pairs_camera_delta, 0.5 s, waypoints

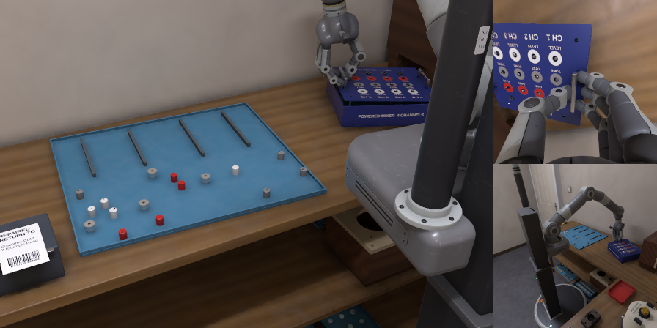R 261 -245 1552, 19 82 54, -98 20 5, 12, tips 0 -14 175, 30 11 177, 0 21 178, -30 10 177. Base. Camera 1549, 0 -84 -55

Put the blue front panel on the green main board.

position x=+0 y=+9 z=+5 rotation rx=+0.1 ry=+0.5 rz=-0.8 grip=-12 thumb thumb_x=+0 thumb_y=+31 thumb_z=-18 index index_x=+0 index_y=-16 index_z=-7 middle middle_x=+0 middle_y=-22 middle_z=-9 ring ring_x=+0 ring_y=-14 ring_z=-6 | base forward=+0 left=+0 turn_left=+0.0
